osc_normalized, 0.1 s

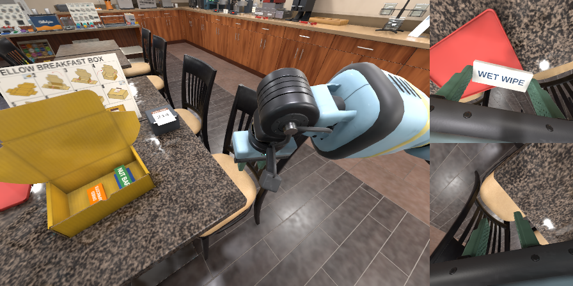R 467 -90 910, 26 2 -97, -11 99 -1, 40. L 413 661 864, 6 16 -99, -99 15 -4, 88. Base. Head 0 44. Camera 224 0 1220, 72 0 -69, 0 -100 0

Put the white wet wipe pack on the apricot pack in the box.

[0.000, 0.000, 0.000, 0.000, 0.000, 0.000, 0.26, -0.097, -0.120, 0.022, 0.010, 0.000, -0.181, -0.49, 0.000, 0.000, 0.000, 0.000, 0.000]
